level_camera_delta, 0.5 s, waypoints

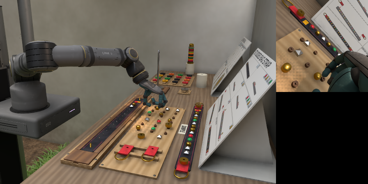R 66 328 893, -1 100 0, 92 1 -38, 16, tips 14 19 91, 14 60 92, 5 36 63. Base. Camera 1140, 0 28 96, 100 -1 0

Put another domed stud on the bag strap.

R528512486500502499501t500500500i500500500m500500499 B500500500
